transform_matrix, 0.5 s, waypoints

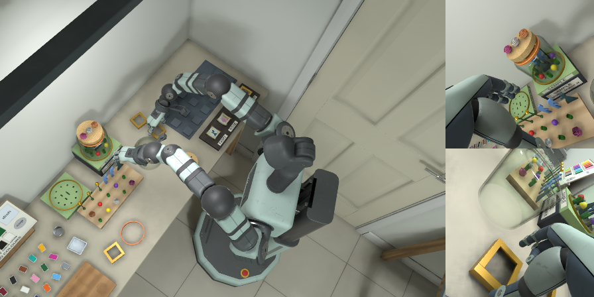R 566 -213 39, -1 1 -100, 43 90 0, 49, tips 12 -3 104, 12 81 106, 5 37 63, -8 34 56. L 562 37 266, 0 0 -100, -100 0 0, 81, tips 13 10 103, 18 -89 104, 3 -89 105, -11 -90 102. Base. Camera 278 449 1526, -1 -41 -91, -95 -28 14
right matrix: -0.903 0.429 -0.013 0.566 0.429 0.903 0.007 -0.213 0.015 0.001 -1.000 0.039; gripper: 0.049; thumb: 0.012 -0.003 0.104; index: 0.012 0.081 0.106; middle: 0.005 0.037 0.063; ring: -0.008 0.034 0.056
left matrix: -0.001 -1.000 -0.002 0.562 -1.000 0.001 0.002 0.037 -0.002 0.002 -1.000 0.266; gripper: 0.081; thumb: 0.013 0.010 0.103; index: 0.018 -0.089 0.104; middle: 0.003 -0.089 0.105; ring: -0.011 -0.090 0.102
base: 0.000 0.000 0.000

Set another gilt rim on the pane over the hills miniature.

right matrix: -0.903 0.429 -0.006 0.565 0.429 0.903 0.008 -0.213 0.009 0.005 -1.000 0.016; index: 0.012 0.080 0.106; ring: -0.008 0.034 0.055
left matrix: 0.000 -1.000 -0.002 0.562 -1.000 0.000 0.002 0.037 -0.002 0.002 -1.000 0.266
